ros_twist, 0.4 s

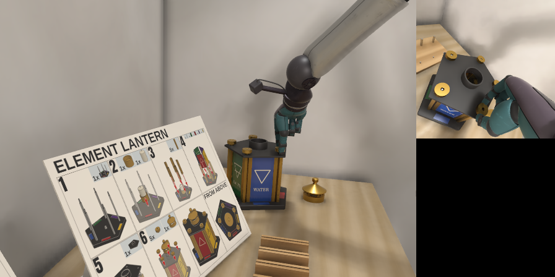R 449 -192 968, 0 0 -100, 21 -98 0, 9, tips 16 30 124, 16 63 125, 7 45 63, -10 43 56, -22 42 51. Base. Camera 432 821 1255, 20 -94 -26, -98 -21 3

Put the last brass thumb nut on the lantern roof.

twist: {linear: {x: 0.000, y: 0.000, z: 0.000}, angular: {x: 0.00, y: 0.00, z: 0.00}}
gripper: {position: 0.015}
thumb: {thumb_x: -0.016, thumb_y: -0.083, thumb_z: 0.028}
index: {index_x: -0.001, index_y: 0.076, index_z: 0.029}
middle: {middle_x: 0.000, middle_y: 0.000, middle_z: 0.009}
ring: {ring_x: 0.000, ring_y: -0.003, ring_z: 0.009}
little: {little_x: -0.001, little_y: -0.001, little_z: 0.004}
cmd_vel: {linear: {x: 0.000, y: 0.000}, angular: {z: 0.000}}
